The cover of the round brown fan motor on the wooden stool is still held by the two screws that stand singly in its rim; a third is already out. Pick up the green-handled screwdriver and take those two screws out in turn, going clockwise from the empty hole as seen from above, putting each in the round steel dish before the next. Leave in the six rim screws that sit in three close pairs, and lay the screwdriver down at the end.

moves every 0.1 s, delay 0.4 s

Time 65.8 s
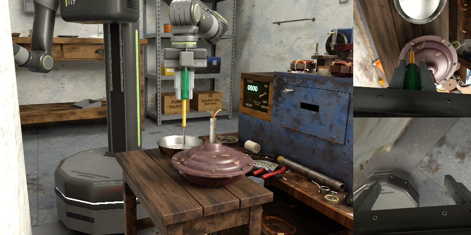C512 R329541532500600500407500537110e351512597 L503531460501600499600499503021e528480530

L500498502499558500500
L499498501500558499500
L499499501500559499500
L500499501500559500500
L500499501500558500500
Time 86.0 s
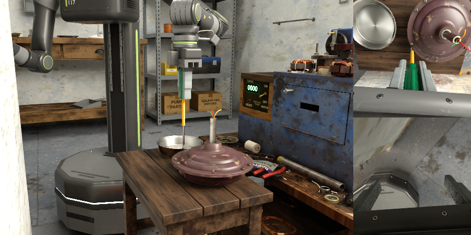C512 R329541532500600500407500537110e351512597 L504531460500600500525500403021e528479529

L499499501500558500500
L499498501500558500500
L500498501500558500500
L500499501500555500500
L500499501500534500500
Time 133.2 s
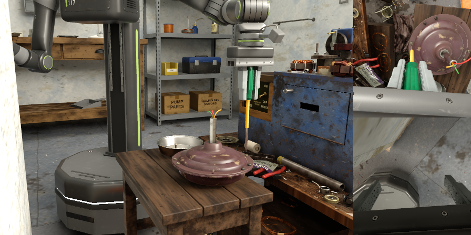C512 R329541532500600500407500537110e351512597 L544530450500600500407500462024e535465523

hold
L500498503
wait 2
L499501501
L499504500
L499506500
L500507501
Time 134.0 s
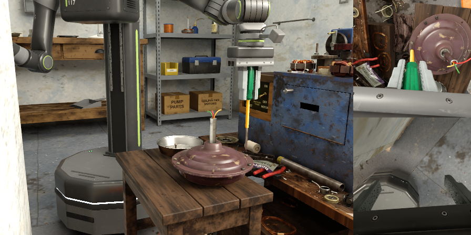C512 R329541532500600500407500537110e351512597 L544530451500600500407500462024e535465524

L500506502
L500503502
L499502502
L499504501
hold
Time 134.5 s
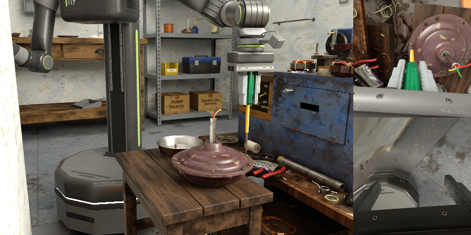C512 R329541532500600500407500537110e351512597 L544534450500600500407500462024e534467523

hold
L500504502500498500500
L500505502499490500500
L499505502499482500500
L499506502500477500500
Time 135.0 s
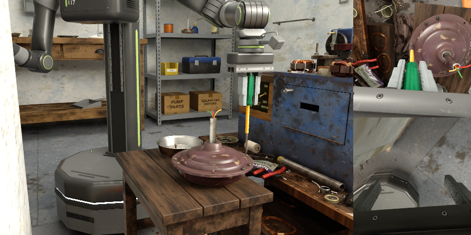C512 R329541532500600500407500537110e351512597 L544534450501600500407501462024e533467522

L499506502500476500500
L499505502500476501500
L499506502500475501500
L499506502500476501500
L499506503500477501500
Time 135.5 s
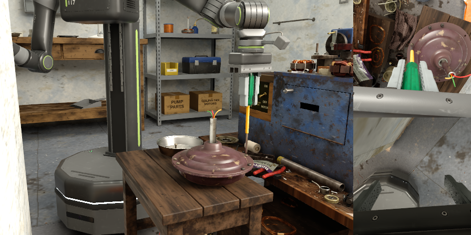C512 R329541532500600500407500537110e351512597 L544534450501600500421501439024e533467522

L498507503500476501500
L498507503500476501500
L498507502500475501500
L499507502499475501500
L499506502499475501500
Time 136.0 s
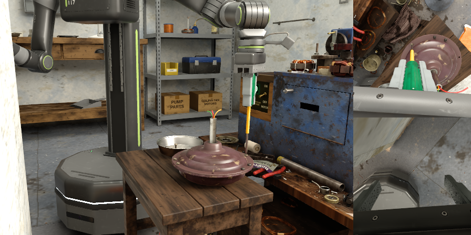C512 R329541532500600500407500537110e351512597 L545534450501600500453500412021e533467522

L499506502499476500500
L499506501499484500500
hold
hold
hold
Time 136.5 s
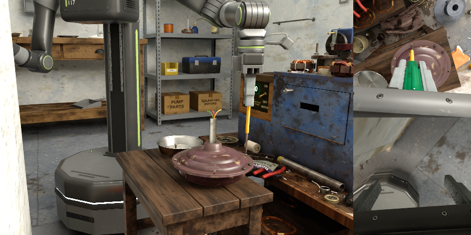C512 R329541532500600500407500537110e351512597 L545534450501600501494501400021e533467522

L500505503498476500500
L500505504498453500500
L500504503499446500500
L500504502499445500500
L500504502499445500500
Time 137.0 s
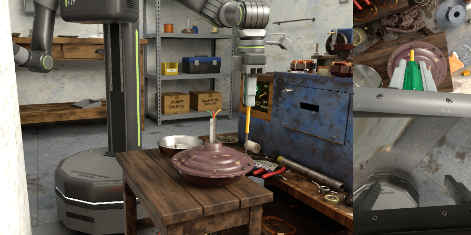C512 R329541532500600500407500537110e351512597 L545534450501600501508501400021e532467521

L500504501499445500500
L500504501499445500500
L500504501499445500500
L500504501499445499500
L500505501499445499500
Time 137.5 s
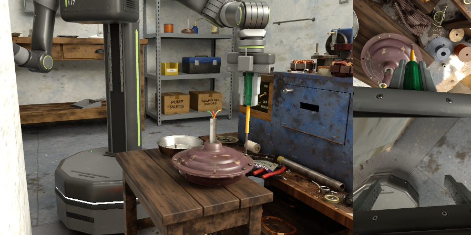C512 R329541532500600500407500537110e351512597 L545534451500600500589500455021e533467523

L501505502499445499500
L501505502499445499500
L501505502499445499500
L501505502499445499500
L501505502499445499500
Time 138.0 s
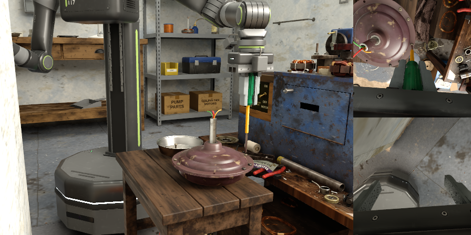C512 R329541532500600500407500537110e351512597 L545534451500600501585500553021e533467522

L501505502499445499500
L501505502500445499500
L501505501500445499500
L500505502500445498500
L500505502500444498500
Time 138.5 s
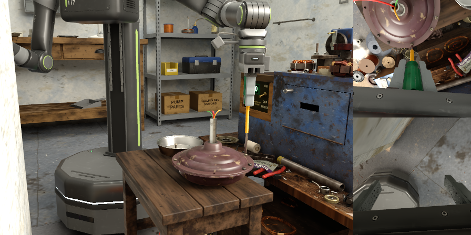C512 R329541532500600500407500537110e351512597 L545534451499600500497500600021e533467522

L501505503499444499500
L501505503499449499500
L501505502500468499500
L501505502500488499500
hold
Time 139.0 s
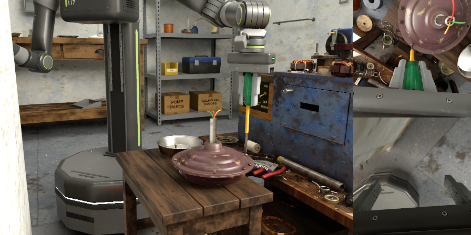C512 R329541532500600500407500537110e351512597 L545534451500600500412500548021e533467522

hold
L501500502
L501495502500504499500
L500494502500525499500
L500495502500547499500
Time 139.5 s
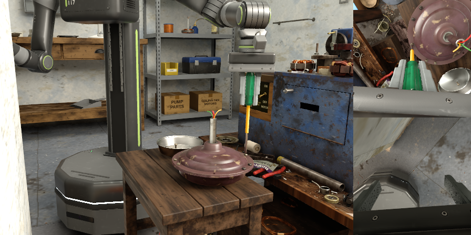C512 R329541532500600500407500537110e351512597 L545534451500600500401500512021e533467523

L499498502500556500500
L499499501500558500500
L499499501500559500500
L499498502500559500500
L499498502500558500500
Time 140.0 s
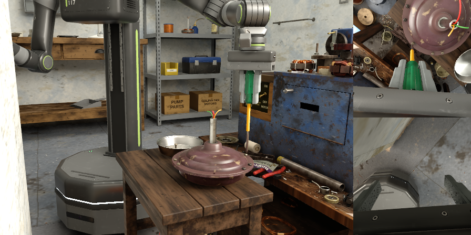C512 R329541532500600500407500537110e351512597 L545532451501600500412500547021e534466523

L500498502500558500500
L500499501500559500500
L500499501500559500500
L499499501500558500500
L499498502500558500500
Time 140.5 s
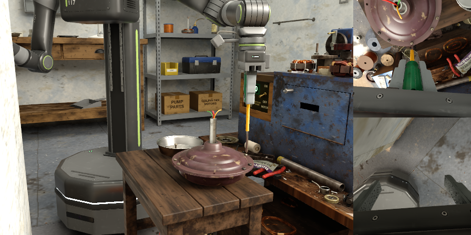C512 R329541532500600500407500537110e351512597 L545532451500600500514500599021e534466523

L499498502500559500500
L500498502500559499500
L500499501500559499500
L499499501500559500500
L499499501500558500500
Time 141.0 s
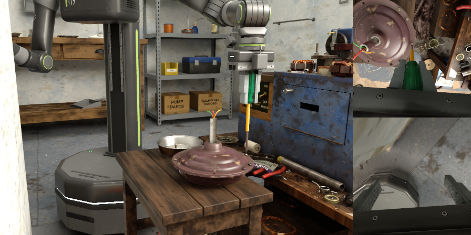C512 R329541532500600500407500537110e351512597 L545532451500600500591500541021e534466523

L500498502500558500500
L500498502500559500500
L500499502500559500500
L499499501500559500500
L499498501500559500500
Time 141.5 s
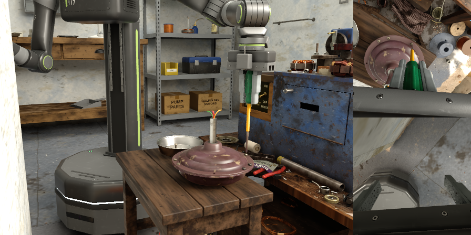C512 R329541532500600500407500537110e351512597 L545533451500600500569500427021e534466523

L499498502499559500500
L500499502499559500500
L500499501500558500500
L499498501500554500500
L499498501500534500500
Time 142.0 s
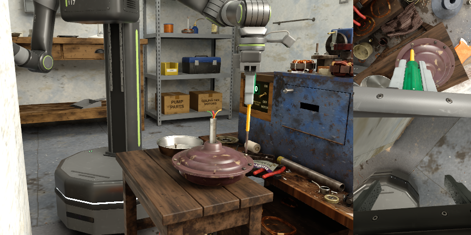C512 R329541532500600500407500537110e351512597 L545532451500600500464500407021e534466523

L500498502499512500500
hold
hold
L498499500
hold
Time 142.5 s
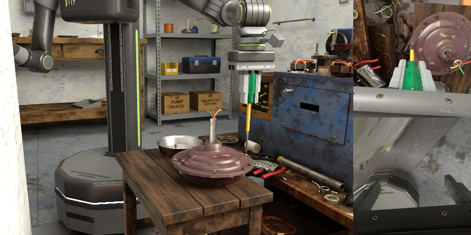C512 R329541532500600500407500537110e351512597 L545532451500600500406500466021e534466523

L498502501
L499504501500496499500
L500503501500476500500
L500501501500453500500
L500501501499443500500
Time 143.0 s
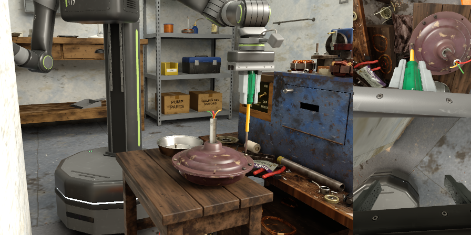C512 R329541532500600500407500537110e351512597 L545533451500600500406500467021e534466523

L500501502499441500500
L500501502499441500500
L499501501499441500500
L499501501500441500500
L499501501499441500500
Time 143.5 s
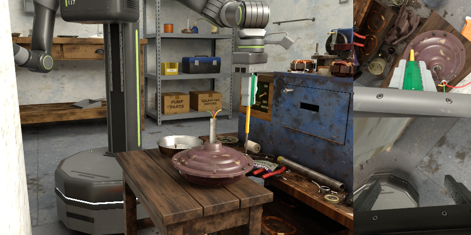C512 R329541532500600500407500537110e351512597 L545534450500600500440500420021e533467522

L500501501499441500500
L500501501499440500500
L500502501499440500500
L499502501499441500500
L499502501499441500500
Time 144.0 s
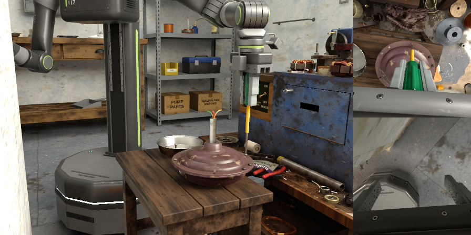C512 R329541532500600500407500537110e351512597 L544534451501600501554500416021e533467523

L499502501499441500500
L500502501498441500500
L500502501498441500500
L500502501499440499500
L500502501499440499500
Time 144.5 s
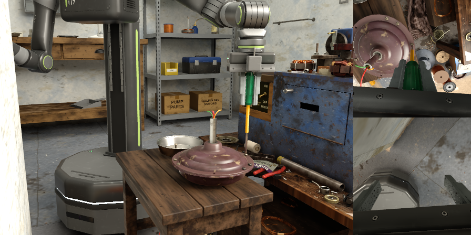C512 R329541532500600500407500537110e351512597 L544533451500600501599500512021e533467522

L500502501499441499500
L500502501499441500500
L500502501499441499500
L500502501499441499500
L500502502499440499500
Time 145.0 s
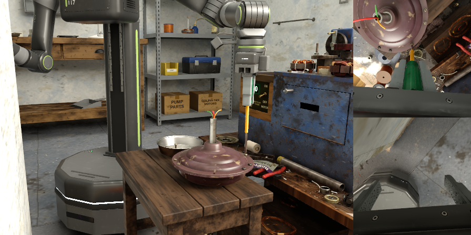C512 R329541532500600500407500537110e351512597 L544533451500600501532499595021e533467522

L500502502499440499500
L500502502499441499500
L500502502499445500500
L500502502499465500500
hold
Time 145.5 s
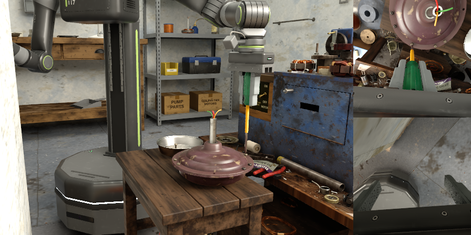C512 R329541532500600500407500537110e351512597 L544533450500600501429500571021e533467522

L500502501
hold
hold
L500498502
L500495502499503500500
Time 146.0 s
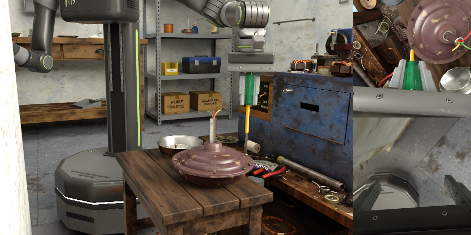C512 R329541532500600500407500537110e351512597 L544533451500600500401500515021e533467523

L500494501500524500500
L499496502500547499500
L499498502500556500500
L500499502500558500500
L500498501500558500500
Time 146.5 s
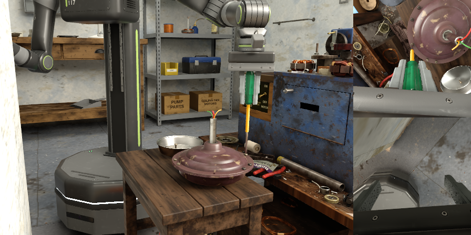C512 R329541532500600500407500537110e351512597 L545533450500600500402500522021e534466523

L499498501500558500500
L499498501500558500500
L499499502500559500500
L500499502500559500500
L500499502500558500500
